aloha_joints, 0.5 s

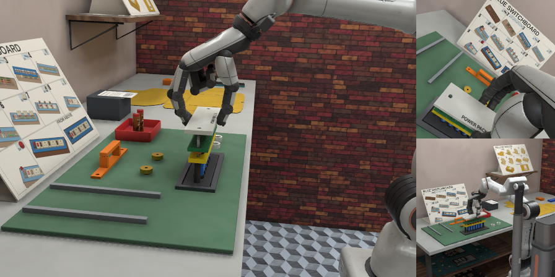R joints 0 -15 99 -20 70 -20, 543 19 138, -1 -1 -100, 100 1 -1, 51, tips 21 29 176, 34 102 178, 9 102 178, -15 61 79, -31 60 72. Torso joints 196. Base. Camera 439 895 368, 10 -95 -30, -99 -12 4
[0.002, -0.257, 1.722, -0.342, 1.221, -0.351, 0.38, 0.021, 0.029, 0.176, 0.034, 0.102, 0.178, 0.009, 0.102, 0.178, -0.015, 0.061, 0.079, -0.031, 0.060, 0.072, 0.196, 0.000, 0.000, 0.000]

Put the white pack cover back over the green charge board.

[0.002, -0.272, 1.808, -0.312, 1.131, -0.321, 0.27, 0.022, 0.039, 0.174, 0.033, 0.096, 0.177, 0.009, 0.097, 0.176, -0.015, 0.061, 0.079, -0.030, 0.059, 0.073, 0.196, 0.000, 0.000, 0.000]
